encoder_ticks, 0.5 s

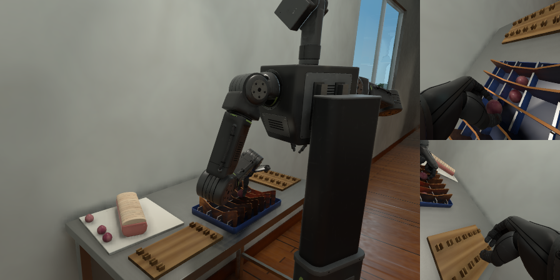R joints -9 81 -18 100 132 -29 -74, 437 -370 191, 18 19 -97, 68 68 26, 15, tips 13 26 105, 18 54 105, 4 53 105, -11 54 102, -24 55 91. L joints -4 25 -53 121 -18 -75 55, 321 50 76, -1 0 -100, -100 10 1, 16, tips 13 -19 105, 13 -59 105, 5 -37 54, -9 -36 48, -18 -35 44. Torso joints 921. Base. Camera -632 696 572, 87 -44 -23, -45 -89 2
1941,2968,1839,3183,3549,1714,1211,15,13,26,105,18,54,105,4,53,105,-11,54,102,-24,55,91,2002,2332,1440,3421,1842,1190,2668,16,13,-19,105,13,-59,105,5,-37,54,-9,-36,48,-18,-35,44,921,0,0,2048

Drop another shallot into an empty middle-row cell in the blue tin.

1941,2968,1839,3183,3549,1714,1211,15,13,25,105,18,53,105,4,53,105,-11,54,102,-24,55,91,1993,2326,1438,3370,1823,1236,2690,1,13,-21,105,13,-57,105,5,-38,54,-9,-36,48,-18,-34,44,921,0,0,2048
